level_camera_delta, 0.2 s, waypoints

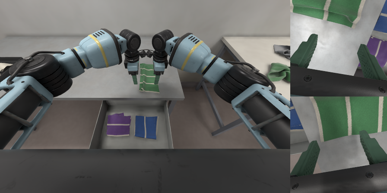R 63 420 431, -6 100 -1, -1 0 100, 69. L -53 418 429, 5 100 -1, 0 -1 -100, 69. Base. Head 0 55. Camera 1307, 0 82 57, 100 0 0

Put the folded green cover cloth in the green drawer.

R500500507500500499500 L500500507501500500500 E500500
